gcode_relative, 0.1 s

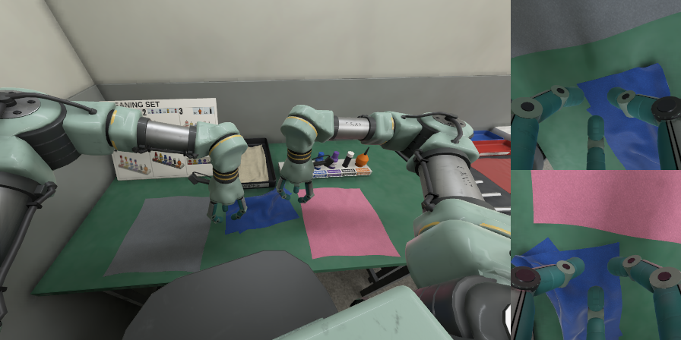R 393 -248 78, -7 -7 -100, -80 61 1, 28, tips 0 -22 147, 19 11 147, -19 11 146. L 397 -27 65, -5 11 -99, 100 0 -5, 28, tips 0 22 147, 19 -11 147, -19 -11 147. Base. Head -17 43. Camera 105 -27 507, 70 -22 -69, -30 -96 0

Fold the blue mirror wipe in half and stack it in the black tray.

T1 G91 G1 X-6.0 Y1.3 Z-2.6 A0.0 B0.6 C3.3 S27.9
T2 G91 G1 X-4.6 Y1.2 Z0.4 A0.0 B0.2 C1.9 S28.6
